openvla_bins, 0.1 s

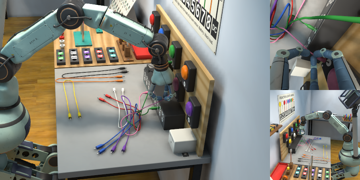R 129 35 1638, 16 83 54, 97 -23 8, 10, tips 0 -23 133, 8 0 135, -8 0 135. Base. Camera 988, 4 -86 -52

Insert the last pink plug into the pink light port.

128 126 127 128 128 128 0 128 128 128 128 128 128 128 128 128 128 128 128
